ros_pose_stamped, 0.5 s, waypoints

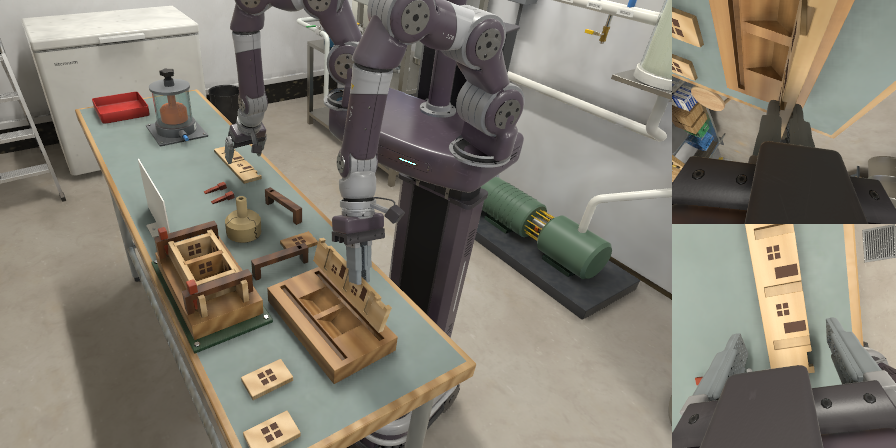R 176 -504 67, -10 -42 -90, -97 23 1, 86. L 398 154 130, 28 34 -90, -95 20 -22, 11. Base. Camera 982 615 782, -60 -55 -58, -69 72 3
right_pose: {position: {x: 0.1759, y: -0.5036, z: 0.0668}, orientation: {x: 0.607, y: -0.763, z: 0.135, w: 0.176}}
right_gripper: {position: 0.0861}
left_pose: {position: {x: 0.3980, y: 0.1541, z: 0.1303}, orientation: {x: -0.630, y: 0.743, z: 0.042, w: 0.222}}
left_gripper: {position: 0.0112}
base: {forward: 0.0000, left: 0.0000, turn_left: 0.000}

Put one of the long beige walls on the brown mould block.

right_pose: {position: {x: 0.1758, y: -0.5034, z: 0.0670}, orientation: {x: 0.607, y: -0.762, z: 0.135, w: 0.177}}
left_pose: {position: {x: 0.3971, y: 0.1542, z: 0.1277}, orientation: {x: -0.630, y: 0.743, z: 0.043, w: 0.222}}
left_gripper: {position: 0.0001}
base: {forward: 0.0001, left: 0.0000, turn_left: 0.000}
